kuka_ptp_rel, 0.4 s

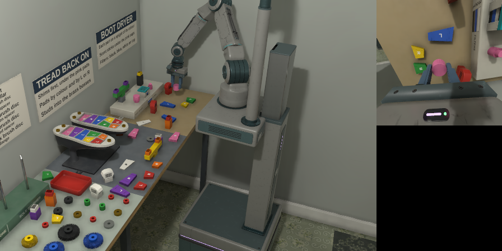R joints 54 45 35 116 -48 32 -74, 472 -196 102, 4 0 -100, 100 -1 4, 35. Torso joints 587. Base. Camera -484 1774 1174, 35 -78 -52, -91 -42 3

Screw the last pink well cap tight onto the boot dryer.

PTP_REL {A1 0.71, A2 4.40, A3 8.32, A4 -6.85, A5 -2.04, A6 9.12, A7 -23.35}
GRIP(29.7)
